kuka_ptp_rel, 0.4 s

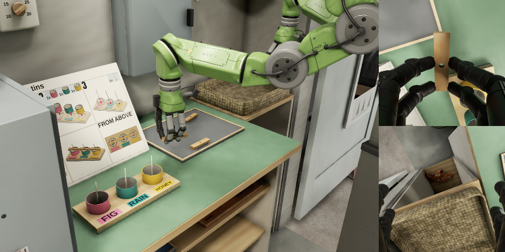R joints -8 -40 93 56 126 140 55, 426 -151 209, 0 0 -100, 20 98 0, 126, tips 18 -74 147, 18 74 147, -18 74 147, -18 -74 147. L joints 32 -37 79 55 40 -118 -1, 374 378 105, 1 0 -100, -99 15 -1, 14, tips 18 14 147, 18 -16 146, -18 -15 146, -18 15 146. Torso joints 810. Base. Camera -443 909 624, 72 -53 -45, -59 -81 1

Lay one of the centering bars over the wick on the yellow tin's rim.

L: PTP_REL {A1 14.01, A2 5.02, A3 0.75, A4 -4.44, A5 1.50, A6 -2.51, A7 0.36}
L: GRIP(0.0)
